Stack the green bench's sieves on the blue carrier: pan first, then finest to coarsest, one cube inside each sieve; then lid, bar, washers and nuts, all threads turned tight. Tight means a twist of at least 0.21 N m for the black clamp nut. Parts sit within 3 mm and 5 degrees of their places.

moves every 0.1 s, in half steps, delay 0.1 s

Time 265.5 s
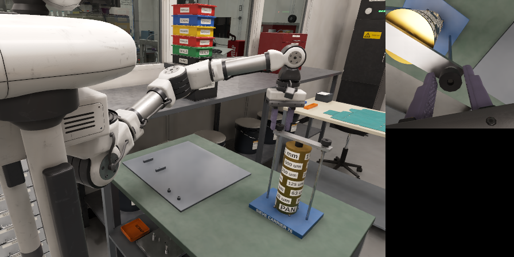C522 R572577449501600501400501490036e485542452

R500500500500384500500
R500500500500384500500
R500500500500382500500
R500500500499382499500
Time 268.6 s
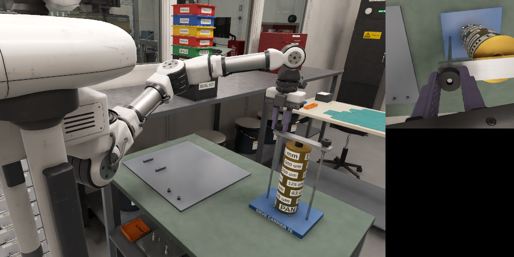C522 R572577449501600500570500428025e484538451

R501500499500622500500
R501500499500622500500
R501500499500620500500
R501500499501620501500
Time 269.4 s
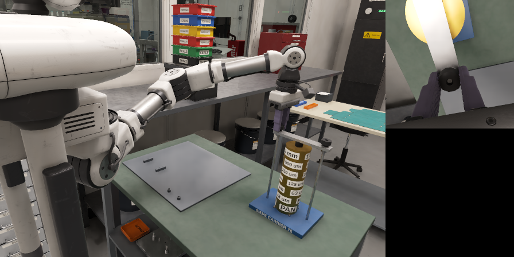C522 R572577449501600500418501443025e486544453

R501500499500622503500
R501500499500616503500e500498497
R500500500501592501500e499486496
R500500500501570501500
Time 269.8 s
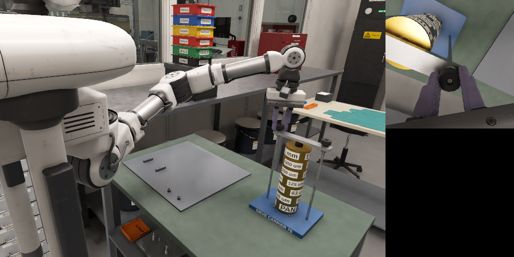C522 R572577449501600500403501524025e486546453

R501500499501558501500
R501500499501558501500
R501500499501558501500
R501500499501552501500
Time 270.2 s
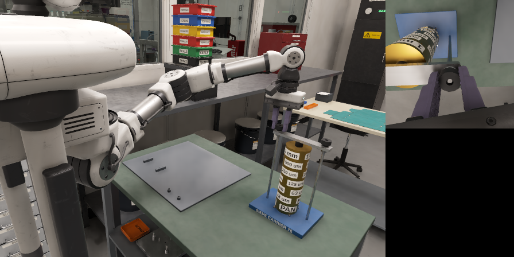C522 R572577449501600500423501564025e486545453

R501500499501534501500
hold
R500500500500492500500
hold
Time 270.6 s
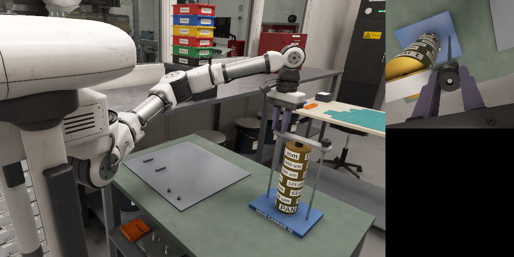C522 R572577449500600500440500580025e486546453

hold
hold
hold
R500500500500514500500
R500500500500528500500
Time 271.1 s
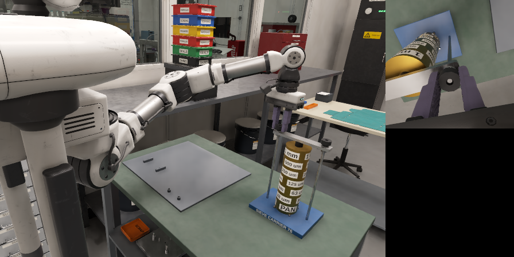C522 R572577449500600500438500579025e486546453

R500500500500526500500
hold
hold
R500500500500506500520
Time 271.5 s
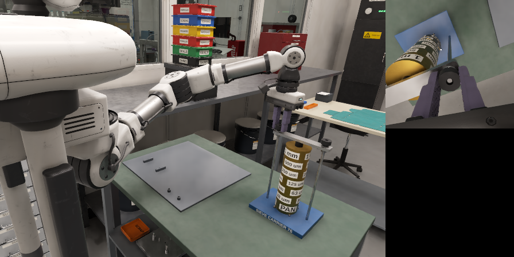C522 R572577449500600500447501585025e486546453

hold
hold
hold
hold
hold
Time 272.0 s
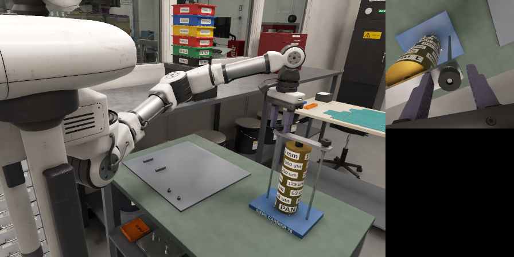C522 R572577449500600500449501586045e486546453

R500496500
R500480500
R499460499
R496446496
R492446491
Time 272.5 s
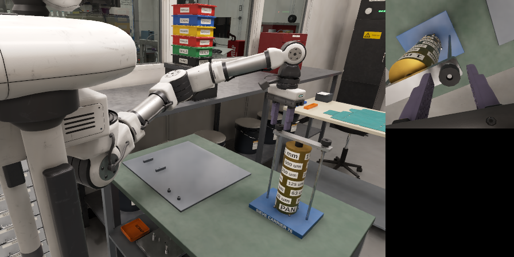C522 R572573449500600499449501586045e487544452

R480460481
R465476470
R450488459
R440494452
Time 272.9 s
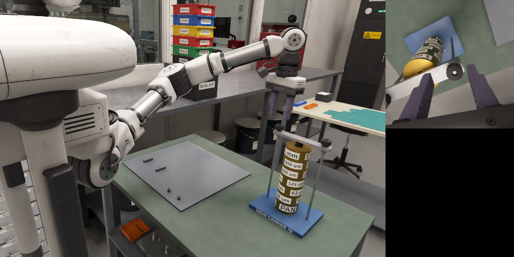C522 R568564445501600500450501586045e484540451

R436498447
R438500446
R444500453
R454498461
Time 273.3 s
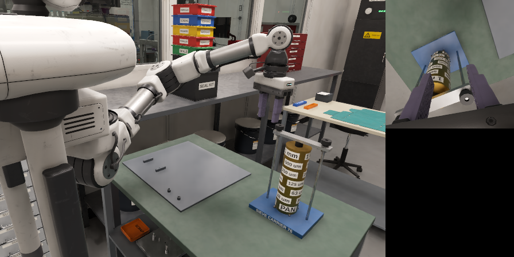C522 R556563434501600500449500586045e475539456

R473500476
hold
hold
R500500500
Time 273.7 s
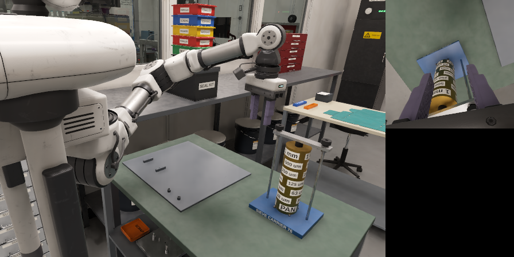C522 R550563429501600500449501586045e471539457

hold
hold
hold
hold
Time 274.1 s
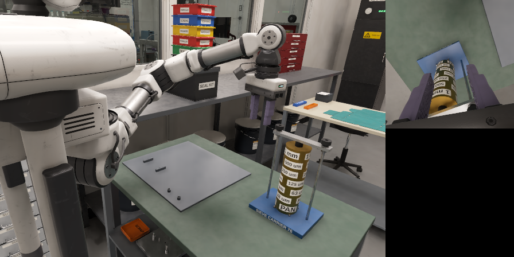C522 R550563429501600500449501586045e471539457

hold
hold
hold
hold
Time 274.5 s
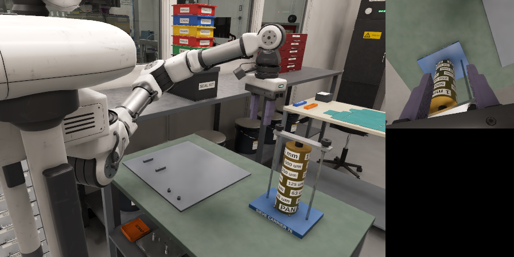C522 R550563429501600500449501586045e471539457

done
